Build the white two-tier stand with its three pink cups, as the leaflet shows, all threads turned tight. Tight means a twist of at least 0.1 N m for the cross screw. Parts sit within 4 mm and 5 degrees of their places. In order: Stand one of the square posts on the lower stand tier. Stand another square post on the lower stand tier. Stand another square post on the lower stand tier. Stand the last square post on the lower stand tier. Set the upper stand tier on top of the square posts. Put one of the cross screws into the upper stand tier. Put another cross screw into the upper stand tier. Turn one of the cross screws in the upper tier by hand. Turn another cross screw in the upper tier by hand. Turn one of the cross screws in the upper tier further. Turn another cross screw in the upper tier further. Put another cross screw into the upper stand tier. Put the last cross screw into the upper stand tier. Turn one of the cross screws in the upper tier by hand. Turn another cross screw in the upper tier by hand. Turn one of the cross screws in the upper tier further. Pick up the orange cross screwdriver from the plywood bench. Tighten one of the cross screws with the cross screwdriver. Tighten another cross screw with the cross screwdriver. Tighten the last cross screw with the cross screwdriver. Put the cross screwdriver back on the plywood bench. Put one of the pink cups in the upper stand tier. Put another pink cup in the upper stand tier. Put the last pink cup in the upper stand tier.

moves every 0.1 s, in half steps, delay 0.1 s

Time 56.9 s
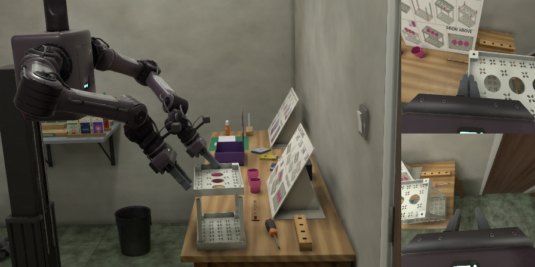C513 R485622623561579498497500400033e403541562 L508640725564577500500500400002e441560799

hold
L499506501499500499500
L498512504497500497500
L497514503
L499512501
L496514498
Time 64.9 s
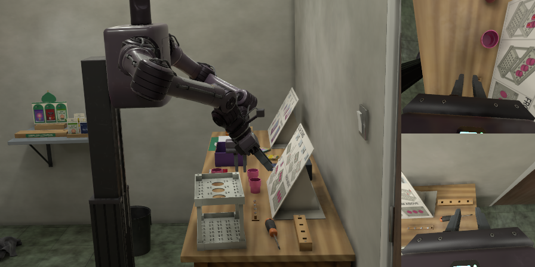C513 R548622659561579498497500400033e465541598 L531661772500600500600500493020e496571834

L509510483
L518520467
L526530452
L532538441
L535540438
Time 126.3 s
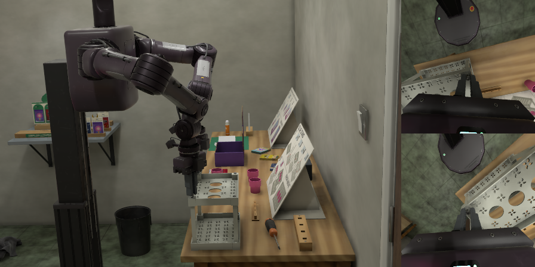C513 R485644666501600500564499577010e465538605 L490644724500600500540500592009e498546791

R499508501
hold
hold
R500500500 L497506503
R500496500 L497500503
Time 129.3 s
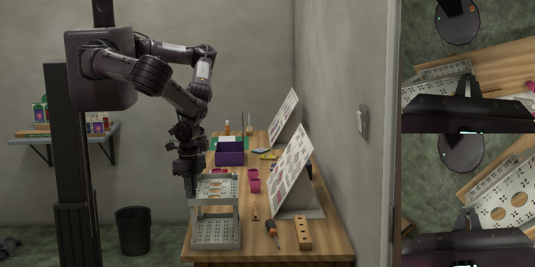C513 R485646666501600500564499577010e464539605 L489645724500600500540500592009e498548791

R500502503500598500500 L497502503500598500500
R501500501500614500500 L497502503500614500500
R501500501500616500500e497512500 L499502501500616500500e508470485
R501500501500616500500 L499502501500616500500
R501500501500614500500 L499502501500618500500
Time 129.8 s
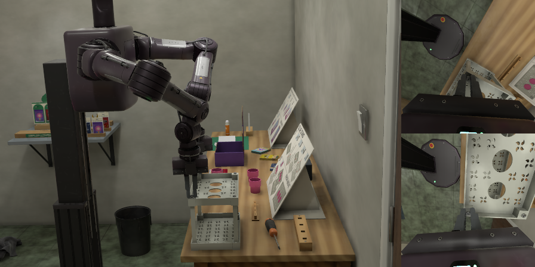C513 R485646666500600500600500496010e463542604 L489645724500600500597500526009e500541788

R501500501500614500500 L497502503500616500500e505466479
R500500500500616500500 L499502501499616499500
R500500500500616500500 L499502501500618500500
R500500500500616500500 L499502501500618500500e503466473
R499500499500616500500 L499502501500616500500e501480483
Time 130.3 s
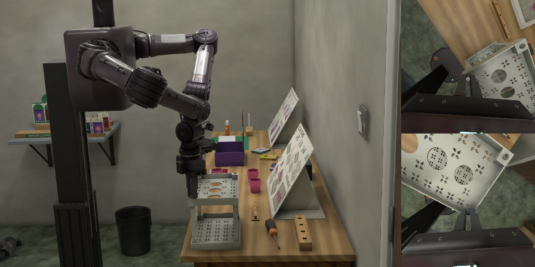C513 R486646665500600501543500410010e461546603 L489645724500600500567500426009e501532783

R499500499500616500500e496510498 L499502501500616500500
R497500500499614501500 L497502503500614500500e500502500
R499500499499614501500 L499502501499616501500e500508503
R497500500500616500500 L499502501499616501500e500504500
R497500500499616499500 L497502503499616499500e500508506
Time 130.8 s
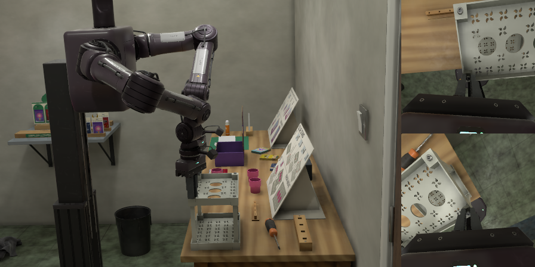C513 R486646665500600500439500421010e459549602 L489645724499600500464500407009e501529780

R494500500500614500500 L496502501499616499500e500502500
R494500500500614500500 L496502501500616500500e500504497
R496500501500616500500 L499502501500614500500e500506497
R494500503500616500500 L497502503500614500500e500502497
R496500504499616501500 L497502503500616500500e500506503
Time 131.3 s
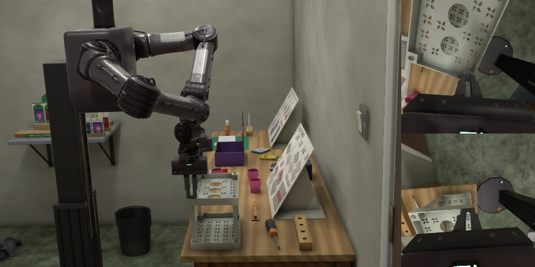C513 R485646664501600500400501507010e456552601 L489645724500600500402500479009e501529780

R496500504500614500500 L497502503500616500500
R496500504500614500500 L497502503500616500500e500502497
R496500504500616500500 L497502503500616500500
R497500506500616500500 L497502503500614500500
R498498504500610500500e500506503 L497502503500610500500
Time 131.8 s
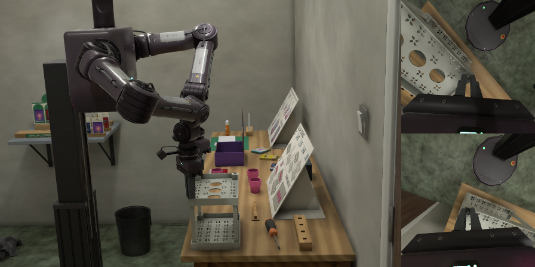C513 R484646665500600500472500596010e455556601 L489645724500600500445500584009e501528779

R498498504500580500500 L497502503500580500500
R498500504500548500500 L497502503500548500500
R498500504500532500500 L497502503500534500500
R500498503500530500500 L499502501500532500500
R500498503500530500500 L499502501499530501500e497482481
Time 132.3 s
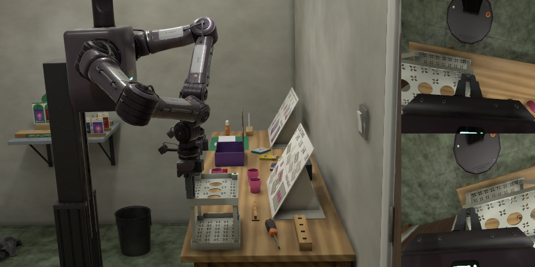C513 R484646665500600500530500595010e454557602 L489646724500600500502500600009e501522774

R500498506500530500500e484532504 L497502500499530501500e487454447
R500500503501526499511e467558508 L497502500500530500511e474434413
R499502501501514499500e471548507 L496502501500522500500e474448424
L496502501500510500500
R499500501500500500500
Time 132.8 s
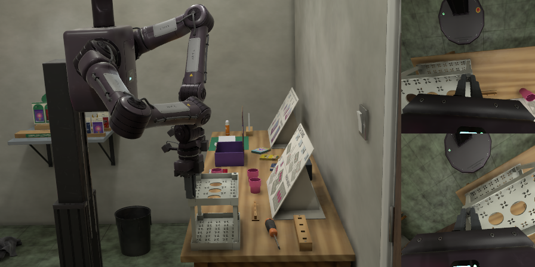C513 R485646665500600500549499587010e449565603 L489646724500600500526500597009e496510760

hold
hold
L499500501
R499500501500468500500e513482496 L499498501500468500500
R499498501500420500500e532448490 L499496501500420500500
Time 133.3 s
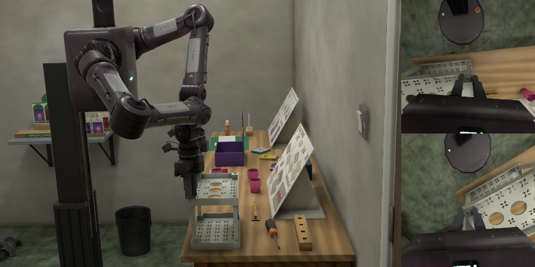C513 R485646665500600501547500588021e449566603 L489646724500600500524500597020e496510759

R500498500499390499500e536436492 L499496501499392499500e525558578
R499498499499382499500 L499498501500384500500e531600610
R499498501500382500500 L500500506500382500500e517600593
R499498501500382500500 L500500506500382500500
R497498497500382500500e507486499 L497498500500382500500
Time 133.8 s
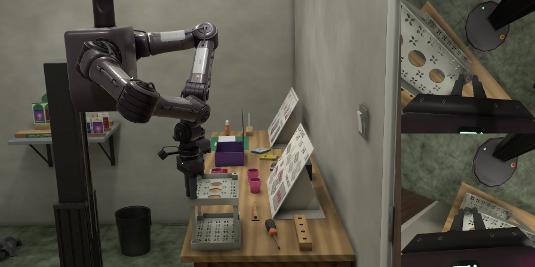C513 R485646665500600500448500585021e454555601 L489646724499600500429500570020e501527779

R499498496500382500500 L496498498500382500500
R501498499500384500500 L499500499501382499500
R501500501500384500500 L499500501500382500500
R503500503500382500500e511488503 L500500503500384500500
R501498504499380499500 L498500504500384500500
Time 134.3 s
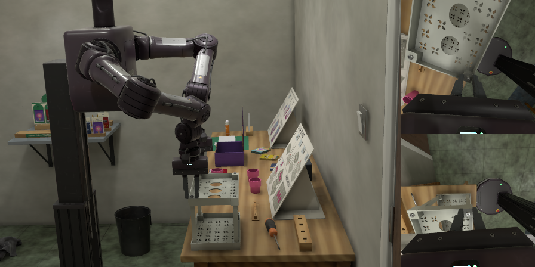C513 R485646664500600500400500491021e456553601 L489645724500600500406500466020e500538786

R501498504500382497500 L497500503500382500500e495526515
R498498504500382500500 L499500501500382500500e497516508
R499498501500382500500 L499500501501382499500
R500500503500382500500e513486505 L499498501500382500500
R498500504500384500500 L497500503500382500500
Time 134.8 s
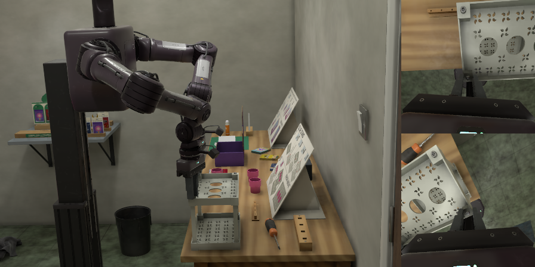C513 R486646665500600500466500406021e458549602 L489646724500600500490500401020e499545790

R498498507500384500500 L497500503500384500500
R497498506500382500500 L497500503500382500500e499506499
R497498506501382499500e513482505 L497498503500382500500
R496498504501382499500 L497498500500384500500e503492494
R496498501499382499500 L497500500500382500500
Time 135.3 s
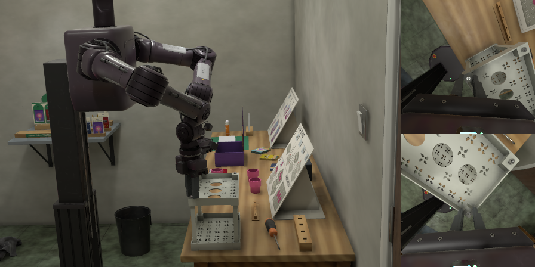C513 R486646666500600501561500421021e461545603 L489646724500600500579500438020e497550792

R496498501500382500500e504498502 L499498501500382500500e500498500
R494498503500382500500 L497500503500382500500e501496499
R494500503500382500500 L496498501500382500500e500502500
R496500501500382500500 L497498503500382500500e497510503
R496498501500414500500 L499500501500414500500e500502503
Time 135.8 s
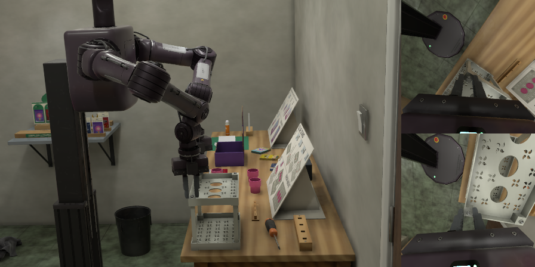C513 R485646666500600500595500532021e463543604 L489645724500600500584500554020e498550792

R497498500500462500500 L499500501500462500500
hold
hold
R499498501500496500500 L497500503499494501500
R500496503499466499500 L499500501499466501500
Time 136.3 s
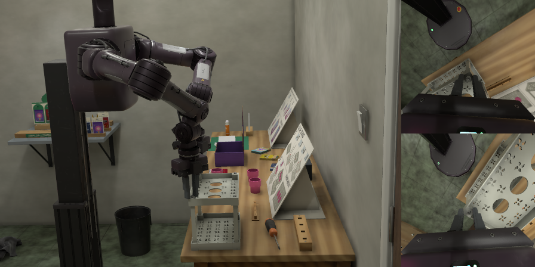C513 R485646665500600501582500557021e463541604 L489646724500600500566500575020e498550792

R501494501499440499479 L500500503500440500479
R501496501500456500500 L500498503500456500500
R500498500500484500500 L499500501500484500500
hold
hold
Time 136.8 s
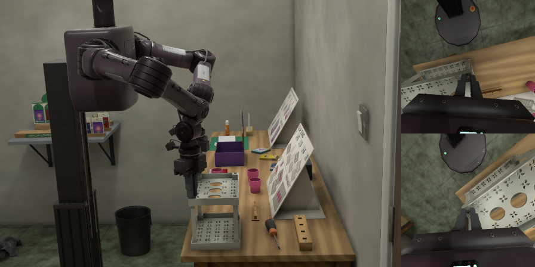C513 R485645665500600500561500579010e464540604 L489646724500600500539500592010e497553793

hold
R497498503500508500500 L499500501500510500500
R497498503500548500500 L499500501500550500500e507480493
R499498501500592500500 L497500503500592500500
R499498501500612500500 L497500503499610499500
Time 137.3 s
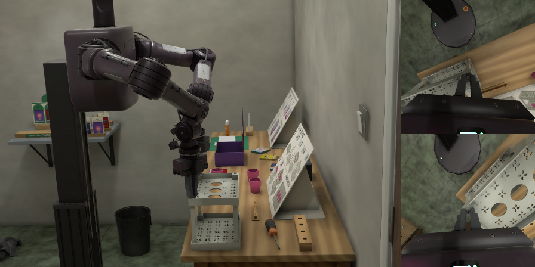C513 R485645665500600500579500561009e463541604 L489646724499600500562500579009e497551792

R499500501500616500500e497512500 L499500501499614499500
R497500503500616500500 L499500501500616500500
R497498503500614500500 L499500501500616500500e509466483
R499498501500614500500 L499500501500616500500
R499500501500616500500 L499500501500616500500
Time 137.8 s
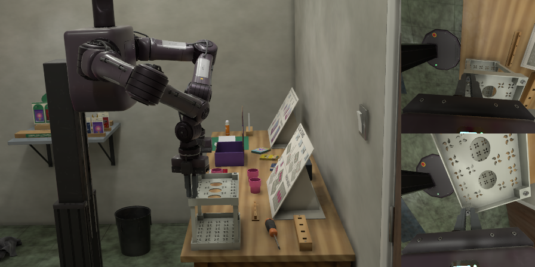C513 R485646665500600500591500458009e461544603 L489646724500600500598500481009e499543789

R497500503500616500500 L497500500499614499500e506468486
R497498503500616500500 L497500503497614500500
R499500501499614499500 L499500501500616500500
R499500501500614500500e499508501 L499500501500616500500e504466475
R499500501500616500500 L499500501499614499500
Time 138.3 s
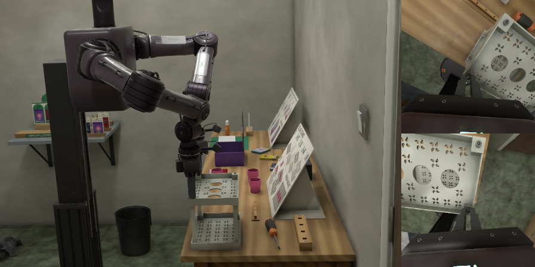C513 R485646665500600500504500400009e459549602 L489646724499600500528501404009e501535784

R499500501500616500500 L497500503499614499500e501480486
R497500503500614500500 L497500503500616500500e500488492
R497500503500614500500 L499500501500616500500e500500497
R497500503500616500500 L499500501499614501500e500498500
R500500503500616500500 L497500503499614501500e500500503
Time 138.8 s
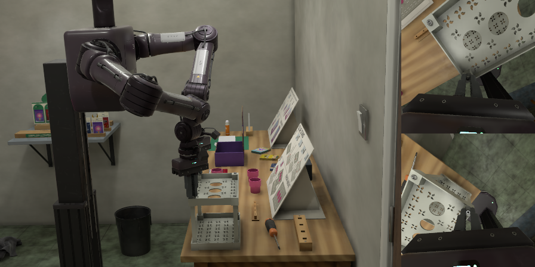C513 R485646665500600500419501441009e457551602 L489646724500600500435500424009e501529780

R500500503500614500500 L497500503499614499500e500502503
R497500503500614500500 L497500503499616499500e500502500
R497500503500616500500 L499500501500616500500e500506500
R499500501500616500500 L499500501500614500500e500504500
R500500503500616500500e504496502 L500500503500614500500e497500503
